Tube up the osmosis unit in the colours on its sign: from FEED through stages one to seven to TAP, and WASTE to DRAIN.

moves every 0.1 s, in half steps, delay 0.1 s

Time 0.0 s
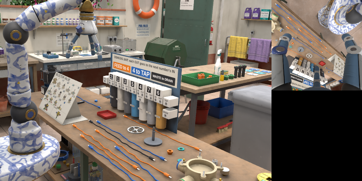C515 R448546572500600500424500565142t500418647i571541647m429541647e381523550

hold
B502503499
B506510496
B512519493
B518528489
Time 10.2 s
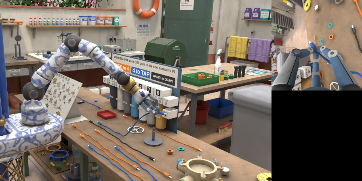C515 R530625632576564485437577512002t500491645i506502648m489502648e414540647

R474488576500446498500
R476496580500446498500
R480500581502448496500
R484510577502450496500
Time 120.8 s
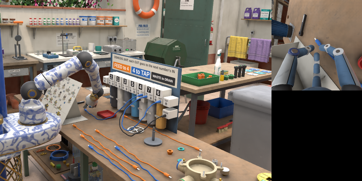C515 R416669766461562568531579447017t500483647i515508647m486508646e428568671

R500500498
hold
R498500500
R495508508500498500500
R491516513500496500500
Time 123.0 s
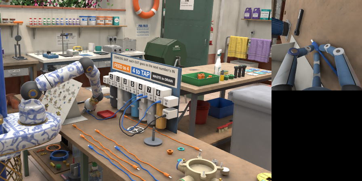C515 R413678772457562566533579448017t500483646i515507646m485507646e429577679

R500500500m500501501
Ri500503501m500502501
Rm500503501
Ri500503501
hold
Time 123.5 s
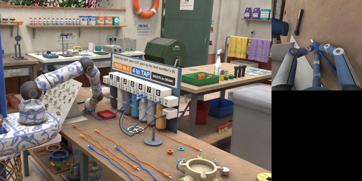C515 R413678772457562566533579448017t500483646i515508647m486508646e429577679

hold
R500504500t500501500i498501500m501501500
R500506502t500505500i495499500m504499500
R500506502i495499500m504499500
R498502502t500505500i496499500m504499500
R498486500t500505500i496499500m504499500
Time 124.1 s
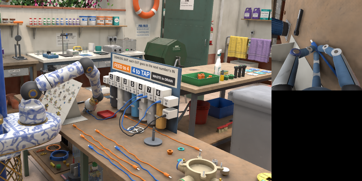C515 R413678772457562566533579448008t500488647i510505646m489505646e429577679

R500468500t500499500i500501500m504499500
R500448500t500498500m504498500
R500436500m504498500
R500434500m504498500
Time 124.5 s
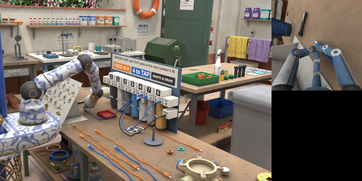C515 R413668772457562566533579448005t500488647i510506646m493504646e425569677

R500438500t500501500i499500500m501500500
R500450500t500505498i495497498m504498497
R498462500t500502500i498499500m502499500
R500480500t500505500i496498500
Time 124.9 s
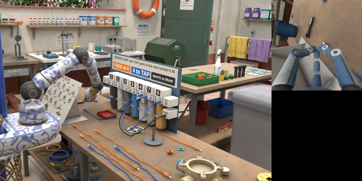C515 R413658772457562566533579448001t500490646i509505646m495503646e421561676

R500492500
Rt500506500i495498500
Rt500503498i496498498m504497497
R500502498t500504497i495497496m506496496
R505514492t500501498i498499497m503498497
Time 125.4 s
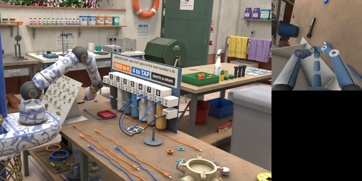C515 R413657772457562566533579448000t500492647i508504647m495504647e420561676

R507528486502502500500t500496499i503502499m495502499
R512540479504506502500t500492500i506504500m491505500
R514546475504508502500i506504500m491505500
R510542479504506502500t500495500
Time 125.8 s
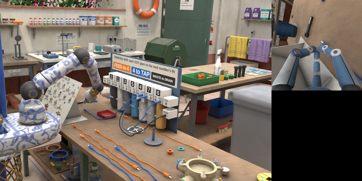C515 R415663769458560568531580449010t500486647i511506646m490506646e426566673

R507532484
R505518490
R502506496500502500500
hold
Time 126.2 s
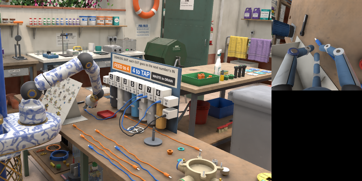C515 R416669766459559570530581449018t500483646i514508646m485509646e429569671

hold
hold
hold
R493510510500498500500
R489520519
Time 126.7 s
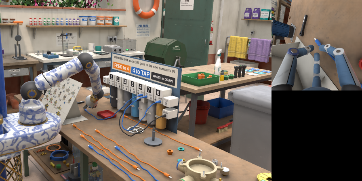C515 R416669766460559570529581449018t500483646i514508646m485509646e429570672

R486528525500496500500
R486528523
R489526515
R495520510
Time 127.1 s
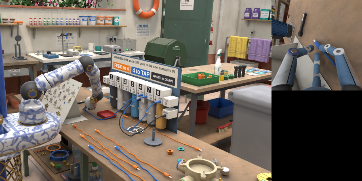C515 R413675771458559569530581450018t500483646i514508646m485509646e430576676

R498518504
R498516504
hold
Ri501502501m500502501
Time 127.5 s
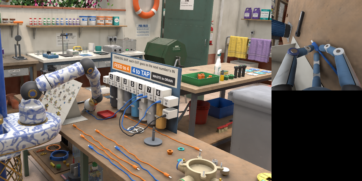C515 R413678772458559569530581450016t500483646i514506645m486506646e430578677

R500504500t500502500i499501501m501502501
Rt500504500i497500501m503500501
Rt500504500m504500501
Rt500504500i496500501m504500501
Rt500504500i496500500m505500500
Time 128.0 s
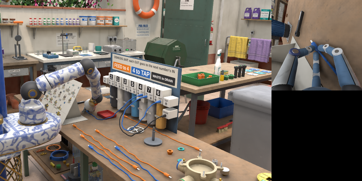C515 R413678772458559569530581450010t500487646i512504646m488504646e430579677

Rt500505500i496500500m505500500
Rt500502499m503500499
Rt500506497i492498496m508497496
Rt500507497i491497496m509497496
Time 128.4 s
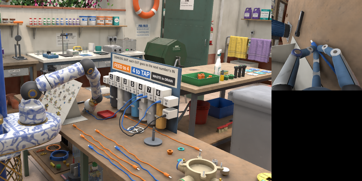C515 R413678772458559569530581450006t500488647i510504647m490504647e430579677

Rm509497496
hold
Rt500506497
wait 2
R500496500
R500488500
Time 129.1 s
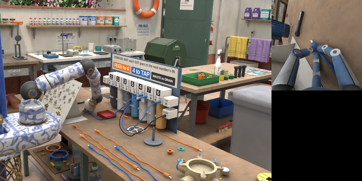C515 R413678772458559569530581450005t500489647i510504647m490504647e430578677

R502474502
R504462504
R508448507
R508438507
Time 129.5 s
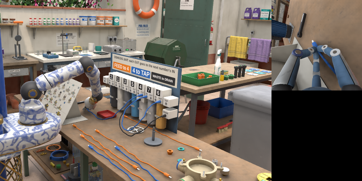C515 R413672773458559569530581450003t500493645i509504647m490504647e428572677

R510434507
R508438507
R506450504e484472493
R506462502
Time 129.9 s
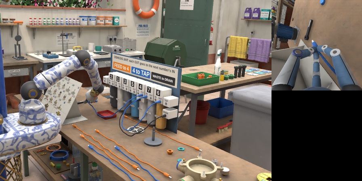C515 R415659774458559569531581450003t500493645i509504647m490504647e423564675

R504478502
hold
hold
hold
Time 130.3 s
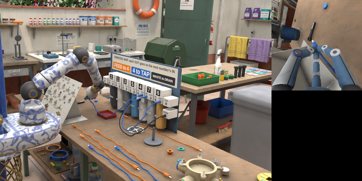C515 R415655774458559569530581449003t500493645i509504647m490504647e422562675

hold
hold
R498482506
R495462514500502500500
R499440518498512500500
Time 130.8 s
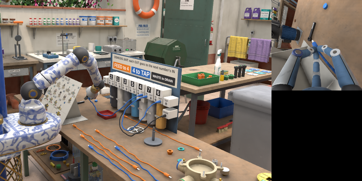C515 R415653775458559569530581450003t500493645i509504647m490504647e420560675

R505428518496522498500
R516424507496534498500
R527430494494544498500
R538436481494552498500
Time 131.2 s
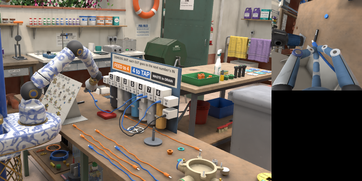C515 R418638778473561574521579442003t500493645i509504647m490504647e410547671

R540442471494556498500
R545450461494558500500
R547458457494556500500
R545466461496548500500
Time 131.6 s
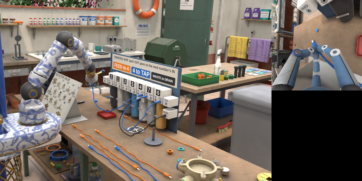C515 R428627771504565576496576435003t500493645i509504647m490504647e398536663

R541474465498540500500
R537482467500534500500e467480490
R533486466500532500500e449480506
R537486463500532500500e434482519
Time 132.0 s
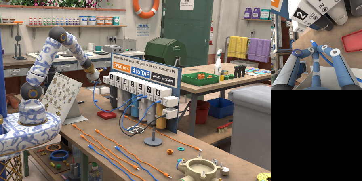C515 R437622763525566571477576438003t500493645i509504647m490504647e390532661

R543486459502536498500e430486523
R550486454504538496500e436490525
R556490448504538496500e444496526
R571494441506536494500e456504531
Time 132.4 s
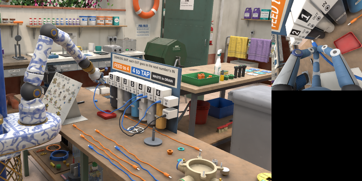C515 R447620754543564564464577448003t500493645i509504647m491504647e377529665

R581502434509534493500e471510536
R591512433509524491500
R593522435509514489500
R586532444507506488500
